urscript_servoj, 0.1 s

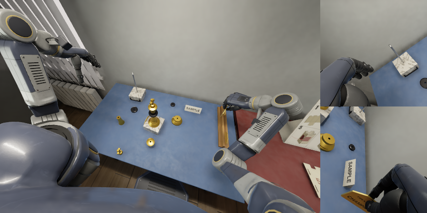R joints 8 37 19 89 34 -105 -79, 544 -248 981, 28 0 -96, 43 89 12, 0, tips 15 39 124, 16 53 126, 6 45 64, -10 41 58, -22 41 52. L joints 68 68 -25 99 60 -115 -2, 420 439 1175, 0 0 -100, -100 0 0, 96, tips 15 12 123, 21 -106 124, 4 -106 125, -13 -107 122, -28 -104 102. Torso joints 622. Base. Head 16 54. Camera 104 18 1475, 57 16 -81, 27 -96 0
servoj([0.1395, 0.6395, 0.3332, 1.5495, 0.5870, -1.8324, -1.3803]) # right
rq_move(255) # right
set_thumb([0.015, 0.039, 0.124]) # right
set_index([0.016, 0.053, 0.126]) # right
set_middle([0.006, 0.045, 0.064]) # right
set_ring([-0.010, 0.041, 0.058]) # right
set_little([-0.022, 0.041, 0.052]) # right
servoj([1.1867, 1.1797, -0.4356, 1.7220, 1.0462, -2.0149, -0.0329]) # left
rq_move(0) # left
set_thumb([0.015, 0.012, 0.123]) # left
set_index([0.021, -0.106, 0.124]) # left
set_middle([0.004, -0.106, 0.125]) # left
set_ring([-0.013, -0.107, 0.122]) # left
set_little([-0.028, -0.104, 0.102]) # left
set_torso([0.622])
set_base([0.000, 0.000, 0.0000])
set_head([0.2707, 0.9338])

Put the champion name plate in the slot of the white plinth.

servoj([0.1350, 0.6384, 0.3310, 1.5548, 0.5848, -1.8320, -1.3755]) # right
set_thumb([0.016, 0.046, 0.122]) # right
set_index([0.018, 0.045, 0.123]) # right
set_little([-0.021, 0.041, 0.052]) # right
servoj([1.1908, 1.1771, -0.4346, 1.7159, 1.0464, -2.0116, -0.0416]) # left
set_base([-0.001, 0.021, -0.0163])
